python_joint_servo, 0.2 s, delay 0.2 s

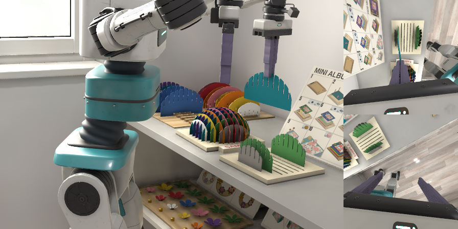R joints 116 52 -84 122 119 -104 74, 329 -200 326, 0 0 -100, 0 -100 0, 128. L joints 100 37 -83 97 100 -103 17, 462 166 270, 0 1 -100, -70 -72 -1, 1. Torso joints 387. Base. Camera 334 -1607 573, -9 96 -25, 99 11 4
right.servo_j([2.028, 0.910, -1.460, 2.130, 2.070, -1.807, 1.297])
right.gripper.move(0.128)
left.servo_j([1.749, 0.645, -1.440, 1.690, 1.740, -1.793, 0.298])
left.gripper.move(0.001)
torso.move(0.387)
base.move(0.000, 0.000, 0.000)

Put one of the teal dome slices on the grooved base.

right.servo_j([2.028, 0.911, -1.459, 2.129, 2.072, -1.808, 1.296])
left.servo_j([1.659, 0.416, -1.484, 1.459, 1.628, -1.694, 0.128])
left.gripper.move(0.000)
